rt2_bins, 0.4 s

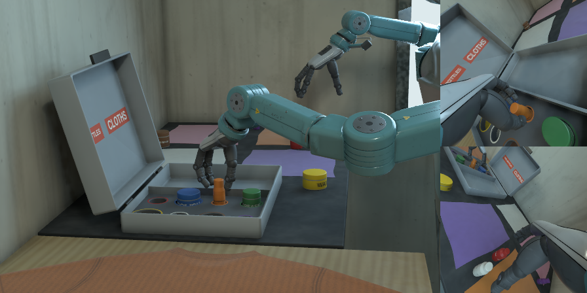R 359 -486 168, 3 -5 -100, 98 17 2, 96, tips 15 -12 123, 21 106 124, 4 106 125. L 669 25 73, 0 0 -100, -73 68 0, 36, tips 15 -21 124, 21 -72 125, 4 -72 126. Base. Camera 691 1489 540, -2 -97 -25, -100 3 -3

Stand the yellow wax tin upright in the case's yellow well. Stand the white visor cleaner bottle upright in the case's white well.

0 122 128 125 137 133 119 0 128 128 128 128 128 128 128 128 128 128 128 128 128 128 128 157 128 128 128 128 128 128 128 128 128 128 128 128
